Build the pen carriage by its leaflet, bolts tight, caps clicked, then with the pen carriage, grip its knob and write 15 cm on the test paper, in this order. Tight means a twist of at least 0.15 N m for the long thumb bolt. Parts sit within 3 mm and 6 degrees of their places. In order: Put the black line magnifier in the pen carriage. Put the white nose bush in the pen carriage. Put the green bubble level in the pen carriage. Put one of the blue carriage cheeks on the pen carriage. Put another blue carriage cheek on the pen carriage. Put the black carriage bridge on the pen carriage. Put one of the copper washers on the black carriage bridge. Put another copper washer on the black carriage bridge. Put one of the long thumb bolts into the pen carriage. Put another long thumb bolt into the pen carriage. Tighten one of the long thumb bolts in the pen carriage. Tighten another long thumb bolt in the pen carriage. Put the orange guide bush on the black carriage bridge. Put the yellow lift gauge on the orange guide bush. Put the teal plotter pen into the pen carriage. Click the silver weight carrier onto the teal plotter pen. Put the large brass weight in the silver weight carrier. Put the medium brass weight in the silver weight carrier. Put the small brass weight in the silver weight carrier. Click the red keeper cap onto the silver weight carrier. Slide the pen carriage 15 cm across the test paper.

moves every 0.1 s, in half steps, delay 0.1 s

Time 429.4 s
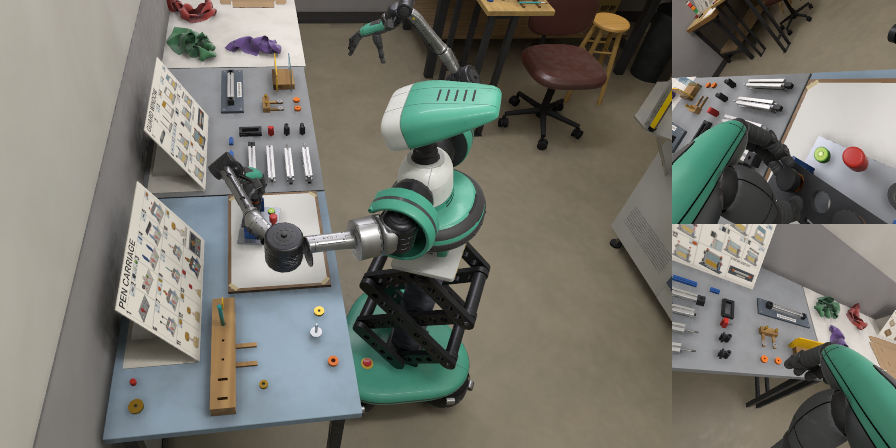C547 R542739672500600500408500539096t515488623i521606624m504606625r487607622l472604602e624749651 L454797550500600498456498410028t515475624i523431625m506431625r490459559l478459554e484751460

L503498500504394499500r500499503l501501503e524472445
L504498502504398499500r500500502
L504498502503402500500r500500502
L504498502501404502500l500500501
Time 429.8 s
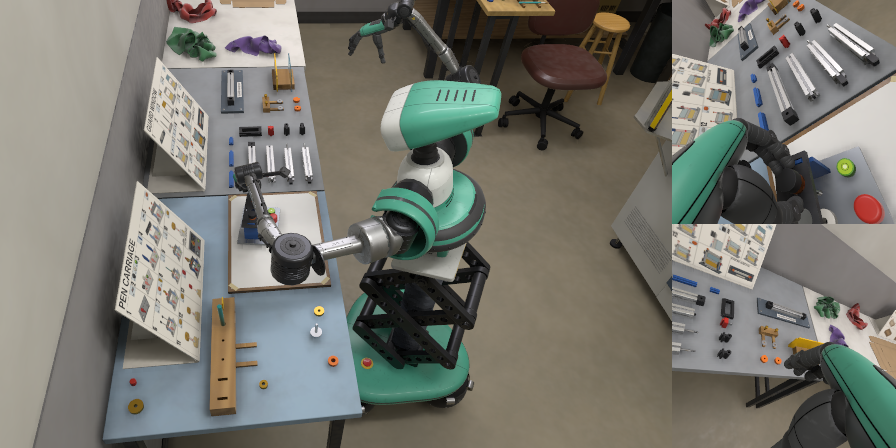C547 R542739672500600500408500539096t515488623i521606624m504606625r487607622l472604602e624749651 L454797550501600499529499404029t515475624i523431625m506431625r490459564l479461558e489746449

L501498502500402500500r500501501l500500501e491492521
L500498503500396500500
L500500503498388501500
L500500503498384501500
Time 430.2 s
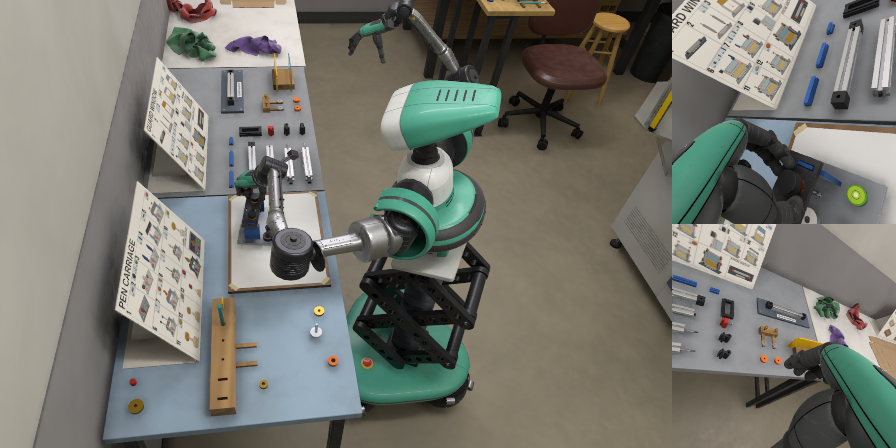C547 R542739672500600500408500539096t515488623i521606624m504606625r487607622l472604602e624749651 L454797550501600501588499453029t515475624i523431625m506431625r490460566l479461559e486743455

L501500502497384500500e476478602
L500500500497400500500t500496500i500504500m500505500e484478595
L500498500496424501500
L502500499497452500500i500504500m500505500
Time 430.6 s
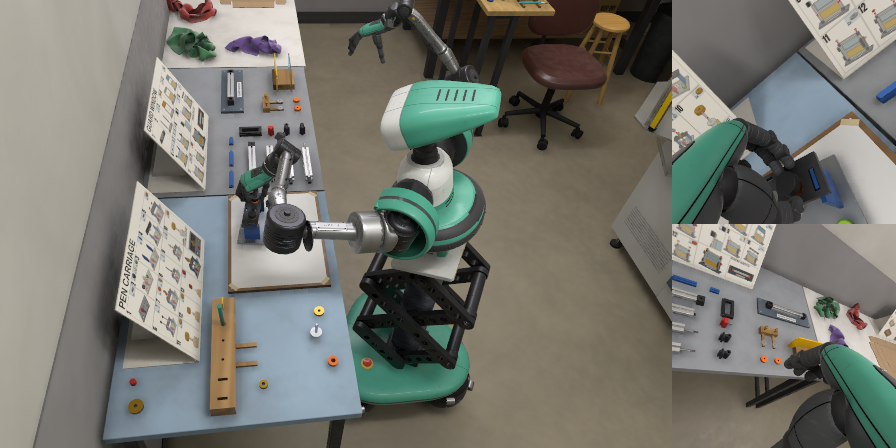C547 R542739672500600500408500539096t515488623i521606624m504606625r487607622l472604602e624749651 L454797551500600501597500524025t515474624i523433625m506434625r490460566l479461559e483740472

Lt501502500i500505500m500504500
L500500500500502500500t501497500i500501500m500501500
L500500500500522500500t501491498i500502499m500503498r500499498l500499498e503494482
L502500499500552500500t501489498i500502499m500503498r500500497l501500497
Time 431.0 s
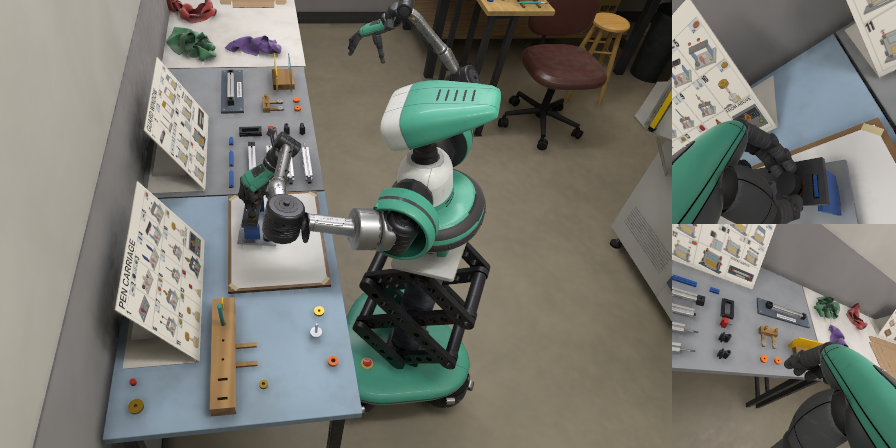C547 R542739672500600500408500539096t515488623i521606624m504606625r487607622l472604602e624749651 L454797551500600500593500537021t515474624i523437625m506437626r490460566l479461559e482740475

L502498499500584500500t500493498i500501499r500500497l501500497
L500498497500606500500t500492498i500502499r500500497l501500498e519510405
L500498497500614500500t500491497i499503499m500505498r500500497l500500498
L502498499501612502500t500490497i499504499r500500497l500500498e527512417
